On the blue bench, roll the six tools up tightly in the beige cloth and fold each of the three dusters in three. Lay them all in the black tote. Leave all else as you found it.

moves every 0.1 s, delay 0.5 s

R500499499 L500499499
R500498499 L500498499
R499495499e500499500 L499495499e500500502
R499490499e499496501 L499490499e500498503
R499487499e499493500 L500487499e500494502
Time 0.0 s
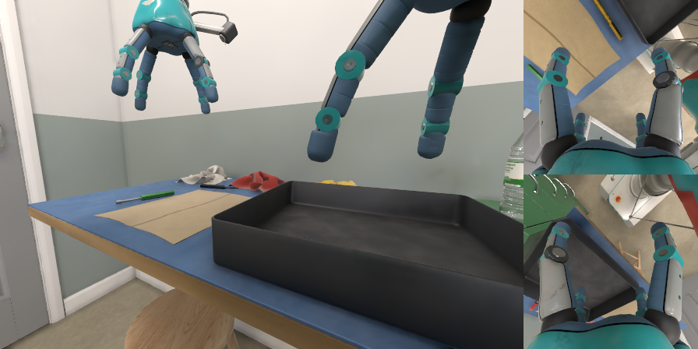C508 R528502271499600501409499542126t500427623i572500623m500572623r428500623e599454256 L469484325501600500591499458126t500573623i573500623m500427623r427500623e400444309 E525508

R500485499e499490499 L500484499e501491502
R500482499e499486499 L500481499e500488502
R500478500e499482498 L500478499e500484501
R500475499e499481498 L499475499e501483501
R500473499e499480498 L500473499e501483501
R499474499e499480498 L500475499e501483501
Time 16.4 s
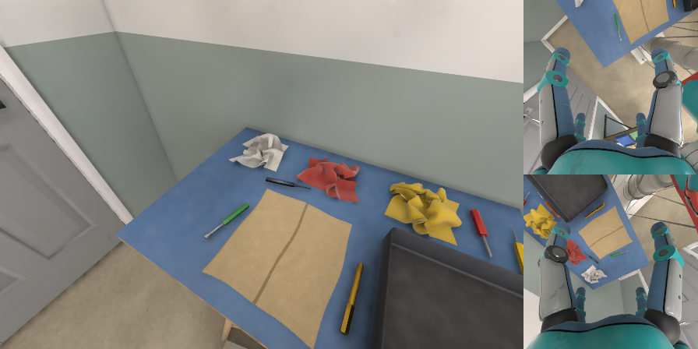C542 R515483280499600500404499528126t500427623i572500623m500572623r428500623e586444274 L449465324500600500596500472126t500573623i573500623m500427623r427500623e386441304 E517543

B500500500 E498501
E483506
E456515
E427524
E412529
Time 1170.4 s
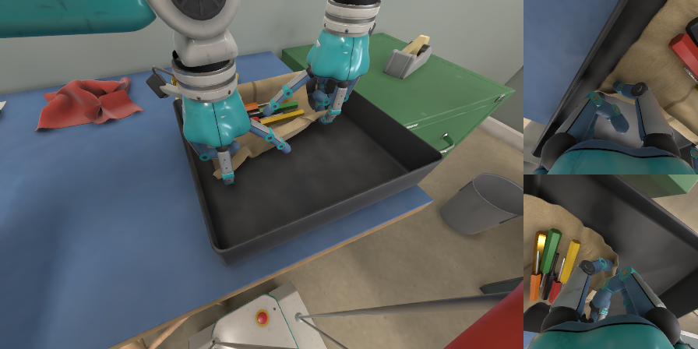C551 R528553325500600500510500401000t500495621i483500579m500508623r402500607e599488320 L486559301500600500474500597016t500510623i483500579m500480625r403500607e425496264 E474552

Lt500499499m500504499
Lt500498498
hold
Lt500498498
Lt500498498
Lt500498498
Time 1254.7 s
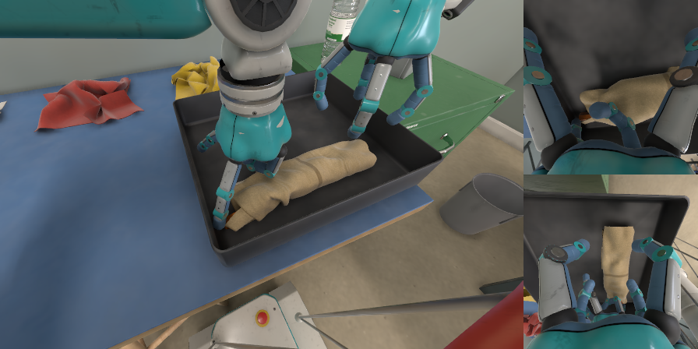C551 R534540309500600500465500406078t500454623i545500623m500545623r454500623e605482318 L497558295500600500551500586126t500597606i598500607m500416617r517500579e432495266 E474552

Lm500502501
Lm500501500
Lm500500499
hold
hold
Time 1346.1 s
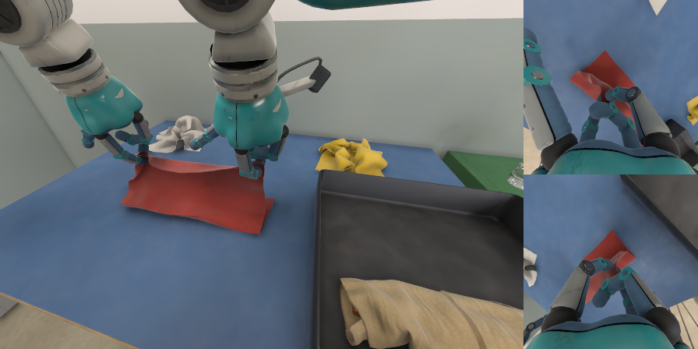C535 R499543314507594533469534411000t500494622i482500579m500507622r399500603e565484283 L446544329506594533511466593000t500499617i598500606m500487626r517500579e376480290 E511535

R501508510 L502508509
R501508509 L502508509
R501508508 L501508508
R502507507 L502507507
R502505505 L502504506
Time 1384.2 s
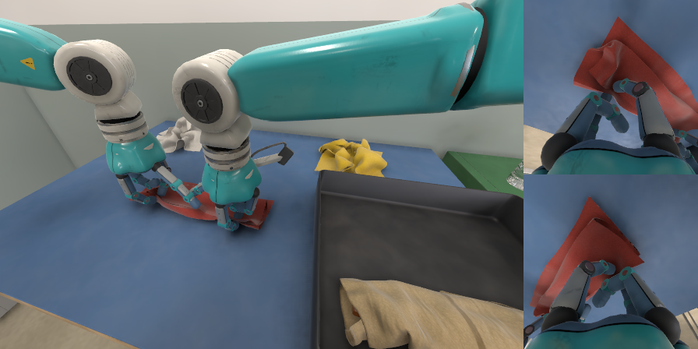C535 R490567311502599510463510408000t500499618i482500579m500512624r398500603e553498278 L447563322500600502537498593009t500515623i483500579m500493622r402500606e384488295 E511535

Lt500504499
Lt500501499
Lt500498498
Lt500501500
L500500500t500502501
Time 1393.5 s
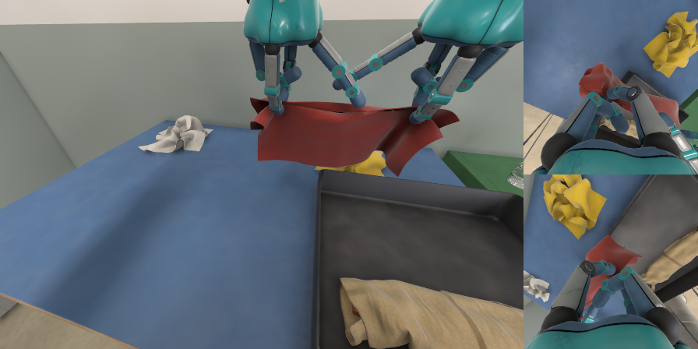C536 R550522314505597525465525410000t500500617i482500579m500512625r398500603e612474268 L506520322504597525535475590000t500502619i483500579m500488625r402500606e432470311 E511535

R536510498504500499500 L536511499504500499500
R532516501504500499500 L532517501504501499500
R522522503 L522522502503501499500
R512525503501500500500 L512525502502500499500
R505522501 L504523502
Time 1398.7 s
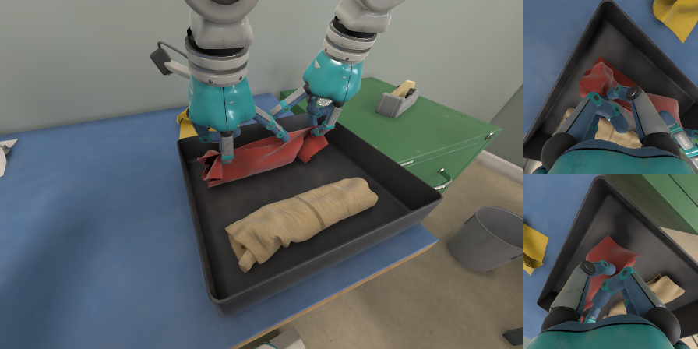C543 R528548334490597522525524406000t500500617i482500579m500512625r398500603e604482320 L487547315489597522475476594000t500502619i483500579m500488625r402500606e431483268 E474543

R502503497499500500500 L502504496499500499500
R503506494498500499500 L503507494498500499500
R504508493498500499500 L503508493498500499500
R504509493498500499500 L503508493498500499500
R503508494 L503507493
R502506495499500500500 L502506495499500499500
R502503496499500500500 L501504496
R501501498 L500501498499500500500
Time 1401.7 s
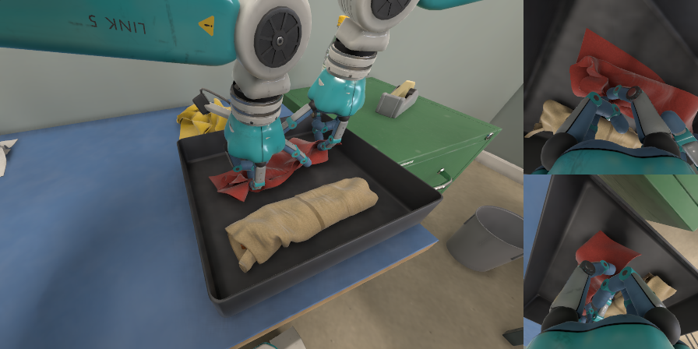C543 R531554330493599514526515405000t500500617i482500579m500512625r398500603e604484320 L498560312493599513473485595000t500502619i483500579m500488625r402500606e443491266 E474543

R497502496 L497499496
R495503495 L496500495
R494503494 L495500495
R493503494 L495499495
R493503494 L495499495
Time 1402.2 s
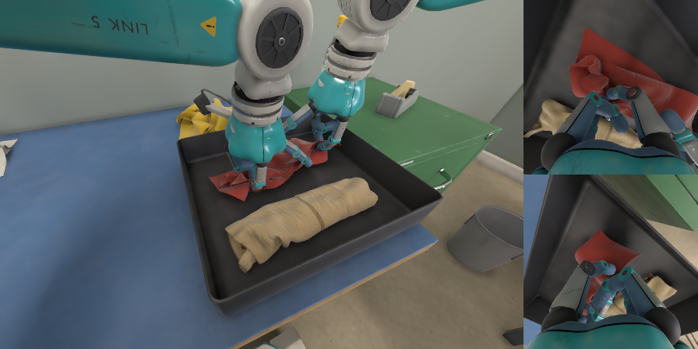C543 R531555330493599514526515405000t500500617i482500579m500512625r398500603e604485320 L498560312493599513473485595000t500502619i483500579m500488625r402500606e443491266 E474543

R493503493 L495499494
R494503493 L494499495
R495503494 L494499495
R495504494 L496499495
R495504495 L496500496
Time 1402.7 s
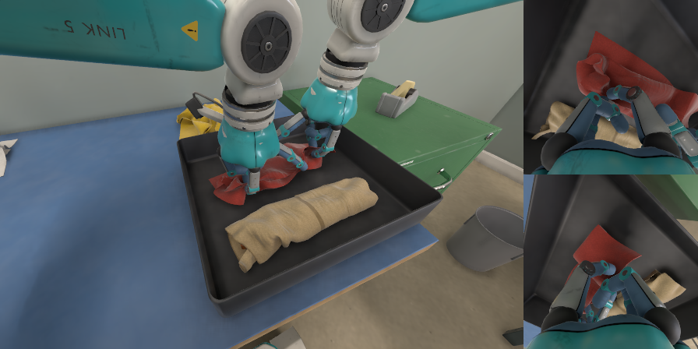C543 R527557327493599514526515405000t500500617i482500579m500512625r398500603e601487320 L495560309493599514473485595000t500502619i483500579m500488625r402500606e439491266 E474543

R496503496 L496500496
R497502496 L497499497
R498501497 L498499498
hold
hold
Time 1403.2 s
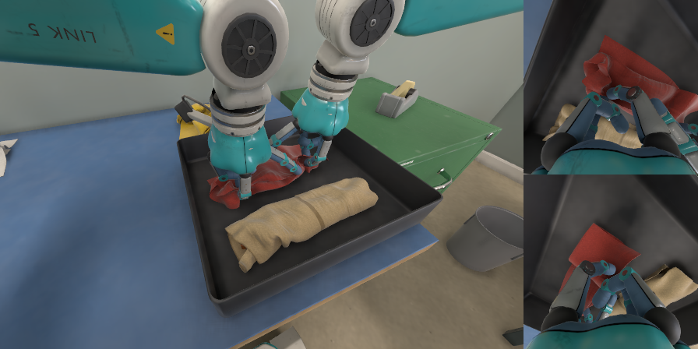C543 R524560325493599514526515405000t500500617i482500579m500512625r398500603e598491321 L493560307493599514473485595000t500502619i483500579m500488625r402500606e435492266 E474543

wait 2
R502498500 L502498500
R505498500 L505497501
R508498500 L508497503
R510498501 L510497503
R510498501 L510498503
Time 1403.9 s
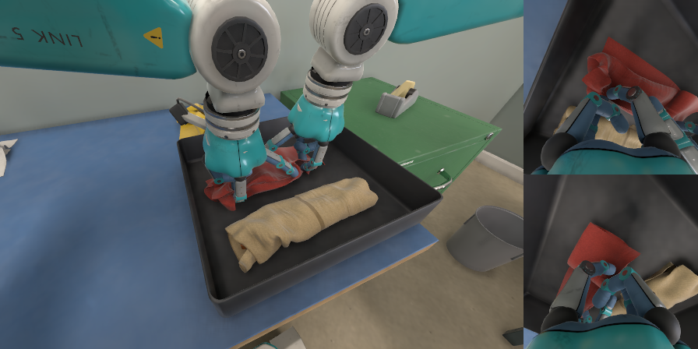C543 R523561324493599513526515405000t500500617i482500579m500512625r398500603e597492321 L492560307493599514473485595000t500502619i483500579m500488625r402500606e434492266 E474543

R509499501 L509498502
R507499501 L507498502
R505499501 L505499501
hold
hold
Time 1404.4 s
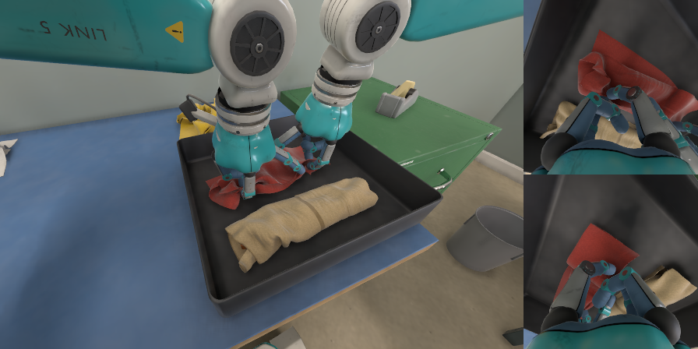C543 R527560324493599513526515405000t500500617i482500579m500512625r398500603e600490320 L495560308493599513473485595000t500502619i483500579m500488625r402500606e438491266 E474543

hold
L500500500t500506501m500496500
Lt500507502
hold
Lt500507501m500496500
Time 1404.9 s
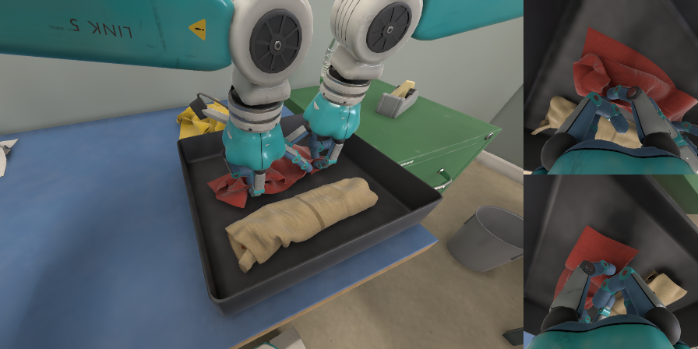C543 R529560325493599513526515405000t500500617i482500579m500512625r398500603e602489319 L498559309493599513473485595000t500502619i483500579m500488625r402500606e440491266 E474543

Lt500507501m500496500
Lt500507501m500496500
Lt500507501m500496500
Lt500507500m500496500
Lt500507500m500496500
Lt500507500m500496500
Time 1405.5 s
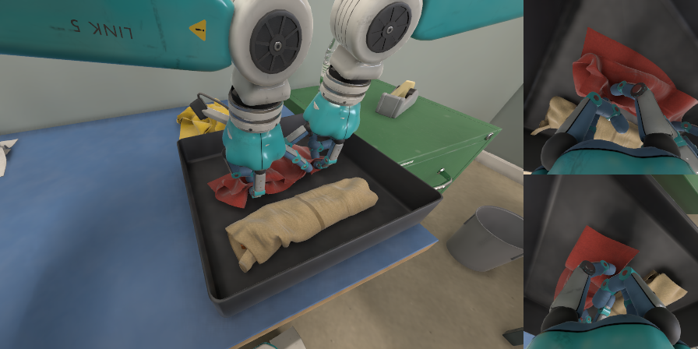C543 R529560325493599513526515405000t500500617i482500579m500512625r398500603e602489319 L498560309493599513473485595014t500513621i483500579m500485623r402500606e441491266 E474543

Lt500505499m500495500
Lt500502499
hold
Lt500504502m500499500
Rt500493502m500504500 Lt500504503
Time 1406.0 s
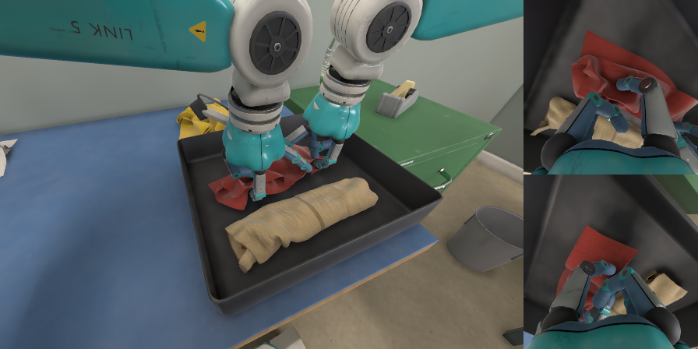C543 R529560325493599513526515405000t500500617i482500579m500512625r398500603e602489319 L498560309493599513473485595028t500522621i483500579m500480623r402500606e441491266 E474543

hold
Rt500493502
Rt500493501m500504500
Rt500493501m500504500
Rt500493501m500504500
Rt500493500m500504499
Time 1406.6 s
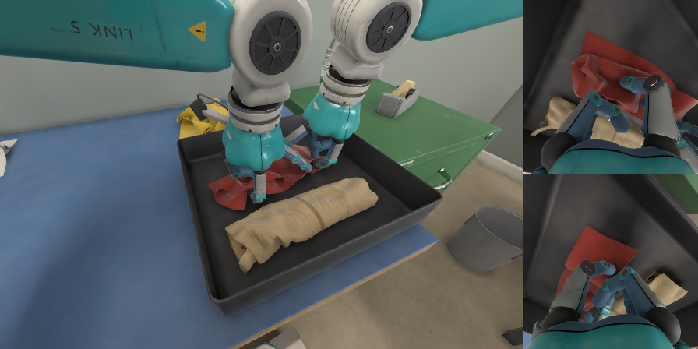C543 R529560325493599513526515405005t500495618i482500579m500514624r398500603e602489319 L498560309493599513473485595038t500528623i483500579m500477623r402500606e440491266 E474543

Rt500493500m500504499
Rt500493500m500504499
Rt500494499
hold
Rt500498500
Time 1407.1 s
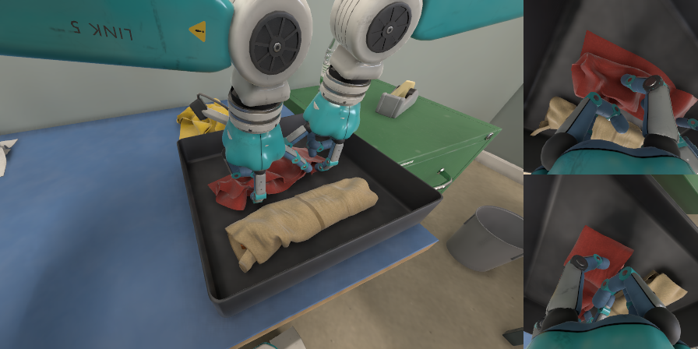C543 R529560325493599513526515405019t500486620i482500579m500519624r398500603e602489319 L498560309493599513473485595038t500528623i483500579m500477623r402500606e440491266 E474543

hold
R501498499t500498502 L500498499
R502498500500499500500t500495503 L500496499499500499500
R503498500500497499500t500495503 L499493498497500499500
R504498500501494499500 L499489496496500498500
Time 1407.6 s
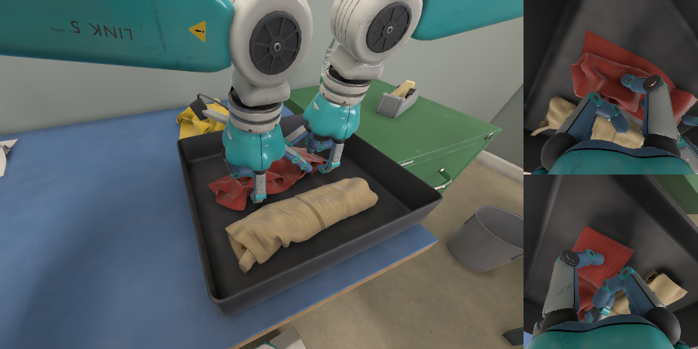C543 R529560325493599513526515405032t500478619i482500579m500523623r398500603e602489319 L498560309493599513473485595038t500528623i483500579m500477623r402500606e440491266 E474543

R505498500501493499500 L499488495496500498500
R506498501501494499500 L496490493496500498500
R507499502500496499500 L492494491
R507500502500498500500 L490497490
R506501502 L490499491
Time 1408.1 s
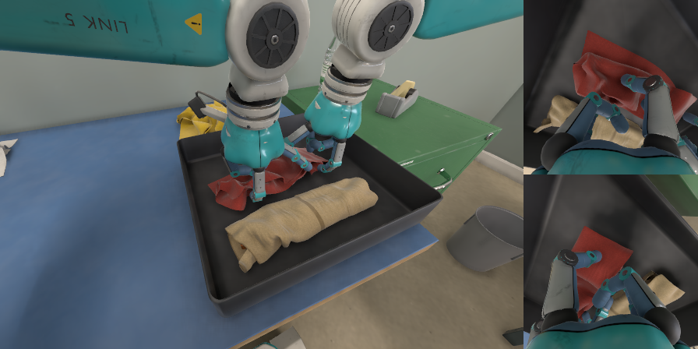C543 R530560325494599513530515406037t500473623i482500579m500523623r398500603e603488319 L497558308494599510473488596038t500528623i483500579m500477623r402500606e439490267 E474543

R505501502 L493503493
R504502502 L494506495
R503502502 L496506497
R501502501 L498504499
hold
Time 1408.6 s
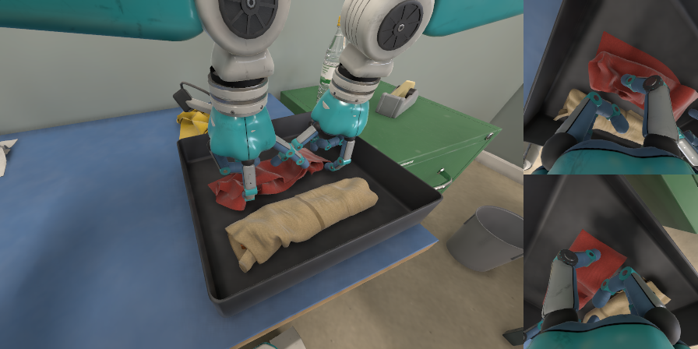C543 R533560326493599514537515408038t500472623i482500579m500523623r398500603e606486318 L494555304497600506473493596038t500528623i483500579m500477623r402500606e433490266 E474543

hold
hold
hold
hold
Lt500492500m500502500
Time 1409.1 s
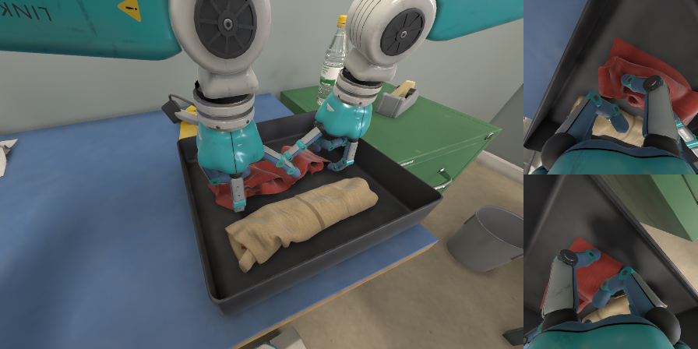C543 R535562327493599514537515408038t500472623i482500579m500523623r398500603e607487318 L491558303497600506473493596038t500528623i483500579m500477623r402500606e431491265 E474543

L500499499
hold
hold
hold
hold
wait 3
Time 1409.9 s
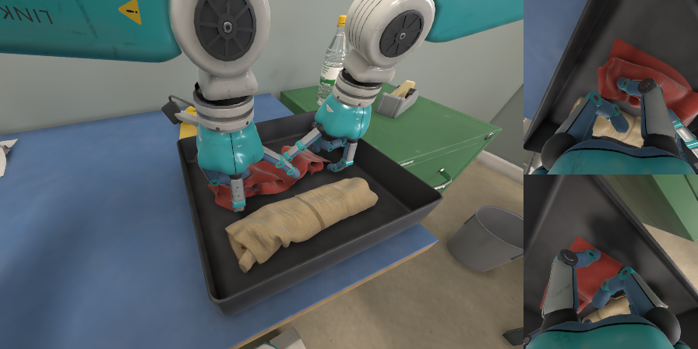C543 R535562327493599514537515408038t500472623i482500579m500523623r398500603e607487318 L491558302497600506473493596028t500520623i483500579m500479623r402500606e431491265 E474543

Rt500507501m500497500
hold
Rt500508500
Rt500505499
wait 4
Rt500501500
Rt500503498
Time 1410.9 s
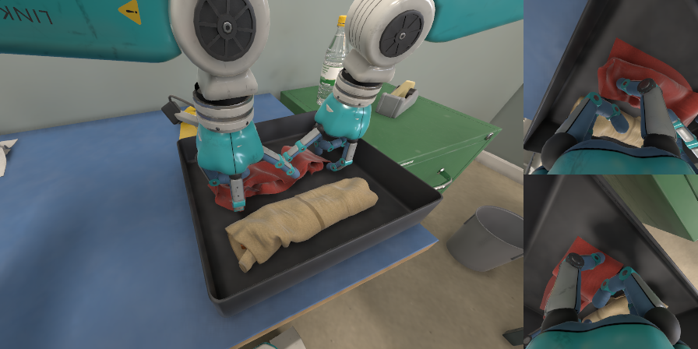C543 R535562327493599514537515408026t500481623i482500579m500520623r398500603e607487318 L491558302497600506473493596028t500520623i483500579m500479623r402500606e431491265 E474543

hold
hold
R500499501t500502498
R499499502t500502498
R498498502
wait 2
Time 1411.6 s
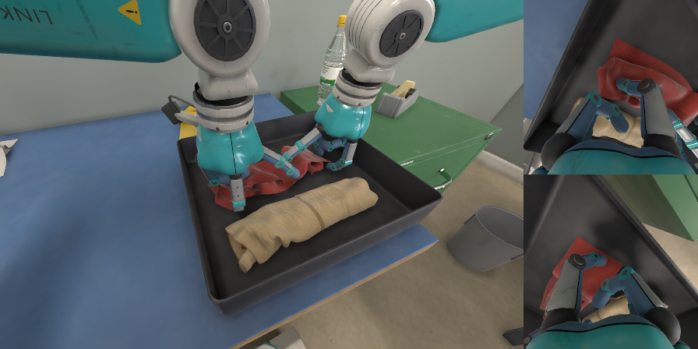C543 R535562327493599514537515408023t500484621i482500579m500520623r398500603e607487318 L491558302497600506473493596028t500520623i483500579m500479623r402500606e431491265 E474543

R500499500
hold
hold
Rt500505501m500496500
hold
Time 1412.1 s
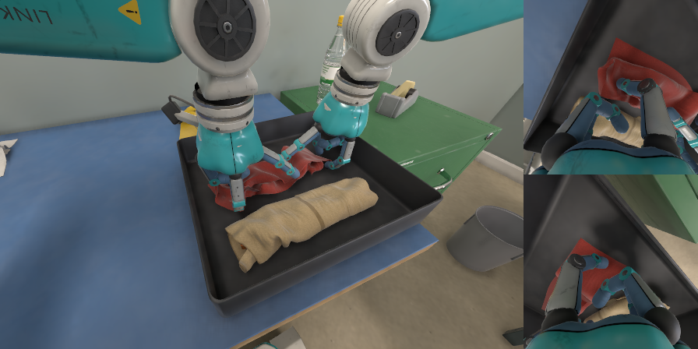C543 R534562328493599514537515408020t500486619i482500579m500520623r398500603e606487318 L491558302497600506473493596028t500520623i483500579m500479623r402500606e431491265 E474543

Rt500506501m500496500
Rt500508499m500496500
Rt500509497m500496500
Rt500508497m500495500
Rm500495499
Rm500494498
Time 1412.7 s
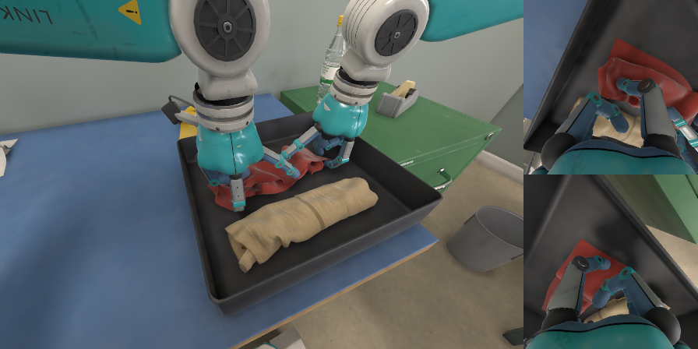C543 R534562328493599514537515408012t500491620i482500579m500517623r398500603e606487318 L491558302497600506473493596028t500520623i483500579m500479623r402500606e431491265 E474543

Rt500501499m500493498
hold
Rm500493497
Rm500492496
hold
hold
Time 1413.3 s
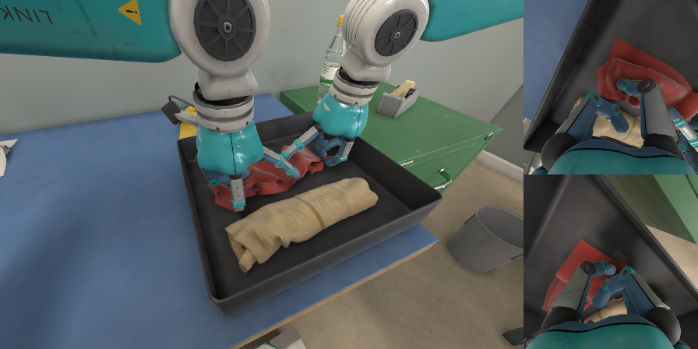C543 R534562328493599514537515408000t500499618i482500579m500511624r398500603e606487318 L491558302497600506473493596028t500520623i483500579m500479623r402500606e431491265 E474543

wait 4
L502499500499500500500
L503499500498500499500
L505499499498499499500
L507500498498498499500
L505502499498499499500
L502504500
L500504501
L498503503
L498501503
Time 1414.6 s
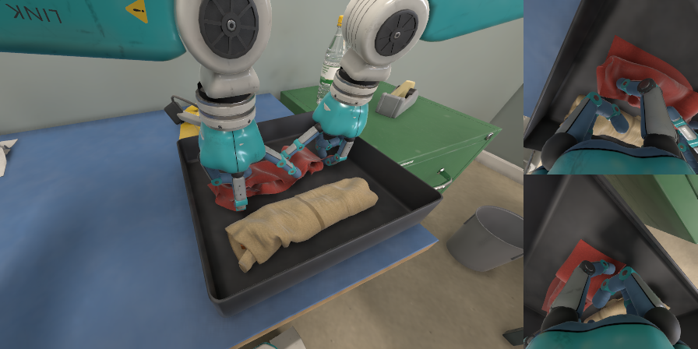C543 R534562328493599514537515408000t500499618i482500579m500510623r398500603e606487318 L493558302498600504472496596028t500520623i483500579m500479623r402500606e433492265 E474543

L498499502
hold
L500499500
hold
hold
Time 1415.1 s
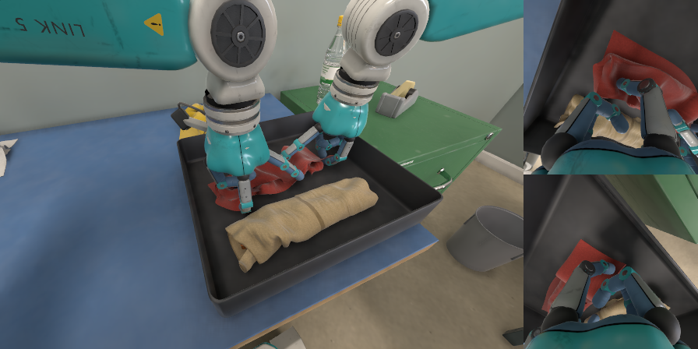C543 R534562328493599514537515408000t500499618i482500579m500510623r398500603e606487318 L493560303499600502471498596028t500520623i483500579m500479623r402500606e434493265 E474543

L500498500
L499498500
L499498501
L499499501
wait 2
Lt500494501m500504501
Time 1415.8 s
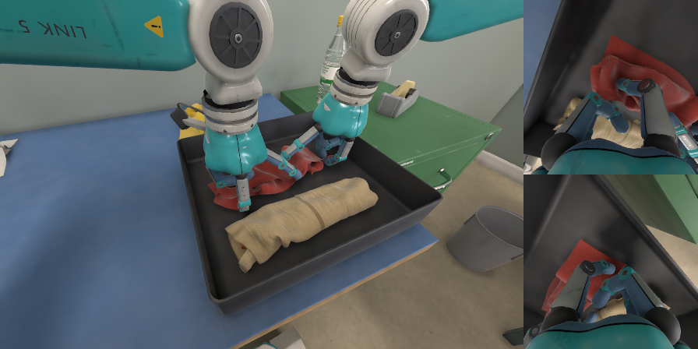C543 R534562328493599514537515408000t500499618i482500579m500510623r398500603e606487318 L493560304499600502472498596028t500520623i483500579m500479623r402500606e434493265 E474543

hold
Lt500493500
Lt500491498m500504500
Lt500490497m500505500
Lt500490497m500505499
Lm500506499
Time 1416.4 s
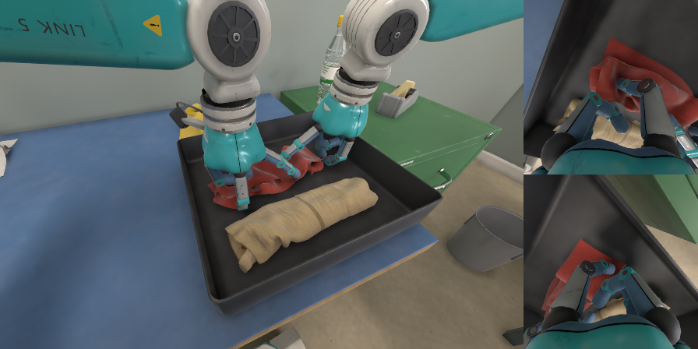C543 R534562328493599514537515408000t500499618i482500579m500510623r398500603e606487318 L492560304499600502472498596024t500518624i483500579m500480624r402500606e434493265 E474543

Lt500495497m500507498
Lm500507498
Lm500507497
Lt500498498m500507497
Lt500497498m500508497
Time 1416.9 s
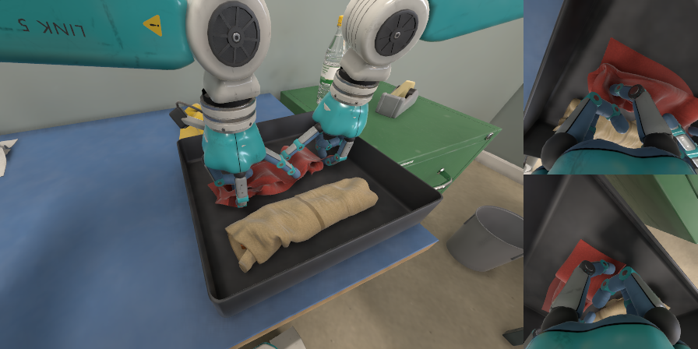C543 R534562328493599514537515408000t500499618i482500579m500510623r398500603e606487318 L492560304499600502472498596005t500504622i483500579m500485624r402500606e434493265 E474543

hold
Lt500496497
Lm500508496
hold
hold
hold
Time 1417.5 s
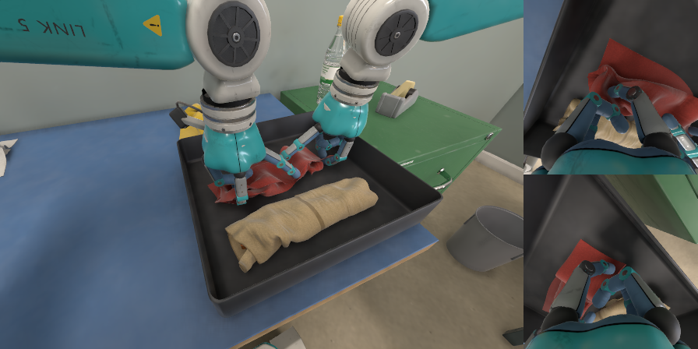C543 R534562328493599514537515408000t500499618i482500579m500510623r398500603e606487318 L492560304499600502472498596001t500504620i483500579m500490624r402500606e434493265 E474543

R500496500 L499496500501499500500
R500493501499500500500 L498493500502499501500t500495497
R500489502 L498490501503499502500
R500487502499500499500 L497488501504499502500
R500488502 L497487501504499501500
R500489502499500499500 L498489501503499501500
R500491502 L498491501502499501500
R500493502 L499493500502499501500
L499496500
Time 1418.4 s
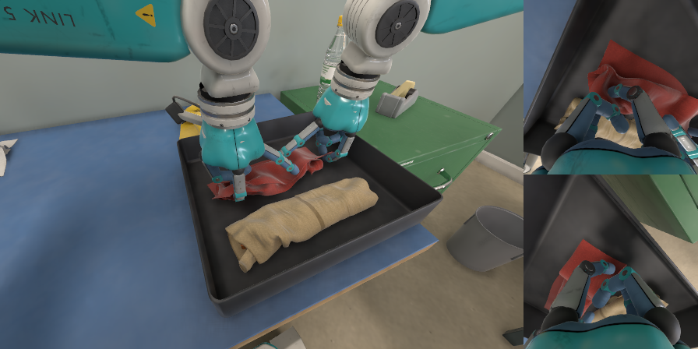C543 R534558329494599512537514408000t500499618i482500579m500510623r398500603e606484319 L491557305496600507470493595001t500504620i483500579m500490624r402500606e432491266 E474543

hold
hold
hold
R501498499503500501500 L501498499503500501500
R501498499506500503500 L501497499506500503500
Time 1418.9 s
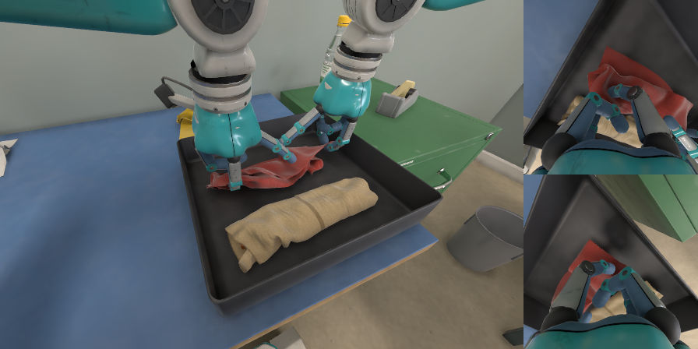C543 R534555330495599511537513408000t500499618i482500579m500510623r398500603e606482319 L490553306495599511468488594001t500504620i483500579m500490624r402500606e430488266 E474543

R501498498508500504500 L500496499509500504500
R501498498510500505500 L500495499510501505500
R501498498509500504500 L500496499509500504500
R501498499506500503500 L501497499506500503500
R500498499503500502500 L500498500503500502500
